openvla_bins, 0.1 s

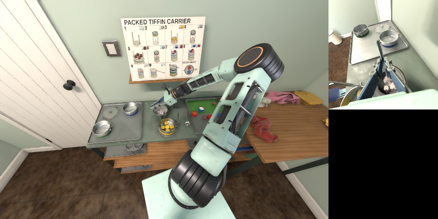R -76 -21 786, -76 41 51, -1 -78 62, 8. Base. Head -20 48. Camera 689, 0 -67 -74

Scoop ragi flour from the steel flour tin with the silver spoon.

127 129 129 129 139 119 7 128 128 128 128 128
